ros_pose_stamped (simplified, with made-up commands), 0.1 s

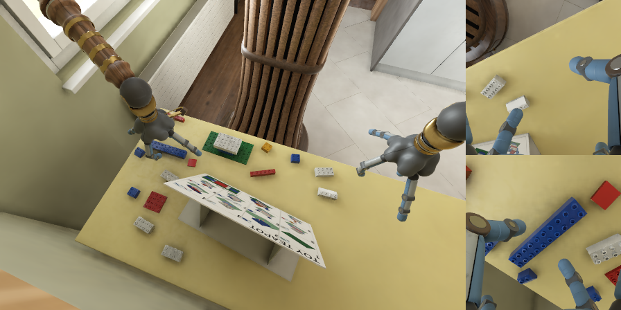R 479 -306 751, 0 0 -100, 100 2 0, 76, tips 0 -47 178, 146 0 158, 0 48 178, -144 0 160. L 358 449 828, 0 0 -100, -35 94 0, 106, tips 0 62 179, 146 0 158, 0 -63 179, -146 0 157. Base. Camera 785 94 1493, -43 -16 -89, -35 94 0
right_pose: {position: {x: 0.4788, y: -0.3064, z: 0.7513}, orientation: {x: 0.701, y: 0.713, z: 0.000, w: 0.002}}
right_gripper: {position: 0.0757}
right_thumb: {thumb_x: 0.0000, thumb_y: -0.0473, thumb_z: 0.1783}
right_index: {index_x: 0.1457, index_y: -0.0001, index_z: 0.1575}
right_middle: {middle_x: 0.0001, middle_y: 0.0480, middle_z: 0.1785}
right_ring: {ring_x: -0.1436, ring_y: 0.0001, ring_z: 0.1598}
left_pose: {position: {x: 0.3584, y: 0.4491, z: 0.8275}, orientation: {x: 0.179, y: -0.984, z: 0.001, w: 0.000}}
left_gripper: {position: 0.1056}
left_thumb: {thumb_x: 0.0000, thumb_y: 0.0625, thumb_z: 0.1791}
left_index: {index_x: 0.1456, index_y: 0.0000, index_z: 0.1577}
left_middle: {middle_x: 0.0000, middle_y: -0.0628, middle_z: 0.1792}
left_ring: {ring_x: -0.1464, ring_y: 0.0000, ring_z: 0.1570}
base: {forward: 0.0000, left: 0.0000, turn_left: 0.000}

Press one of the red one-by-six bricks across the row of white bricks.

right_pose: {position: {x: 0.4787, y: -0.3064, z: 0.7513}, orientation: {x: 0.701, y: 0.713, z: 0.000, w: 0.002}}
right_gripper: {position: 0.0762}
right_thumb: {thumb_x: 0.0000, thumb_y: -0.0468, thumb_z: 0.1782}
right_index: {index_x: 0.1460, index_y: -0.0001, index_z: 0.1571}
right_middle: {middle_x: 0.0001, middle_y: 0.0478, middle_z: 0.1785}
right_ring: {ring_x: -0.1468, ring_y: 0.0001, ring_z: 0.1566}
left_pose: {position: {x: 0.3584, y: 0.4489, z: 0.8276}, orientation: {x: 0.179, y: -0.984, z: 0.001, w: 0.000}}
left_gripper: {position: 0.1053}
left_thumb: {thumb_x: 0.0000, thumb_y: 0.0626, thumb_z: 0.1791}
left_index: {index_x: 0.1457, index_y: 0.0000, index_z: 0.1576}
left_middle: {middle_x: 0.0000, middle_y: -0.0629, middle_z: 0.1791}
left_ring: {ring_x: -0.1467, ring_y: 0.0000, ring_z: 0.1567}
base: {forward: -0.0001, left: 0.0000, turn_left: 0.000}
